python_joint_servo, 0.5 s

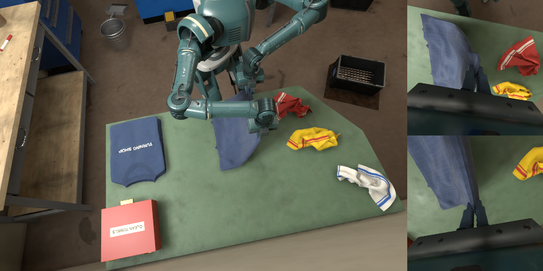R joints 91 56 -91 100 -92 87 -98, 483 -284 997, 6 0 -100, 62 78 4, 7. L joints 103 -12 -99 95 98 -79 67, 305 -143 997, 7 0 -100, 62 79 4, 7. Torso joints 425. Base. Camera 607 -653 1843, -32 22 -92, 70 71 -8
right.servo_j([1.596, 0.983, -1.590, 1.741, -1.598, 1.524, -1.709])
right.gripper.move(0.007)
left.servo_j([1.794, -0.204, -1.725, 1.654, 1.705, -1.375, 1.168])
left.gripper.move(0.007)
torso.move(0.425)
base.move(0.000, 0.000, 0.000)

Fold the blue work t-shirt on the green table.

right.servo_j([1.726, 1.048, -1.498, 1.823, -1.531, 1.651, -1.624])
left.servo_j([1.928, -0.165, -1.571, 1.693, 1.778, -1.490, 1.119])
left.gripper.move(0.006)
